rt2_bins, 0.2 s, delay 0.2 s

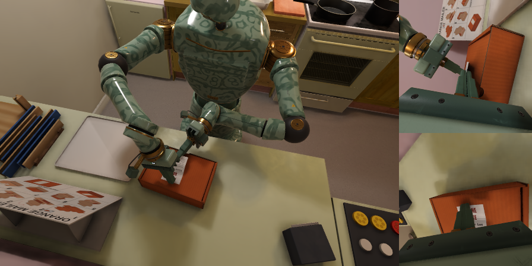R 709 -15 86, 17 38 -91, -3 -92 -39, 0. L 620 -17 92, 93 -34 -15, -14 5 -99, 0. Base. Camera 928 125 711, -56 -13 -82, -28 96 4

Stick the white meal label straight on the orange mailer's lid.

0 128 128 128 128 128 128 255 127 129 131 129 128 128 225 128 128 128
